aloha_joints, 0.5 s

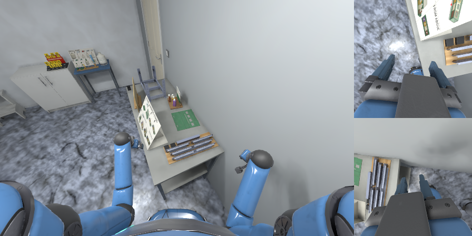R joints 27 -8 134 -3 -100 20, 400 -394 1089, 37 -25 -90, -73 -68 -11, 34. L joints 10 3 114 0 -97 -10, 504 294 1037, 34 6 -94, 1 -100 -6, 94. Torso joints 830. Base. Camera 110 1 1756, 68 1 -74, 1 -100 0
[0.180, 0.051, 1.997, -0.004, -1.699, -0.181, 1.00, 0.480, -0.131, 2.339, -0.050, -1.748, 0.349, 0.36, 0.830, 0.000, 0.000, 0.000]

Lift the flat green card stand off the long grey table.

[0.180, 0.051, 1.998, -0.004, -1.699, -0.181, 1.00, 0.480, -0.131, 2.339, -0.050, -1.748, 0.348, 0.36, 0.830, 0.001, -0.023, 0.112]
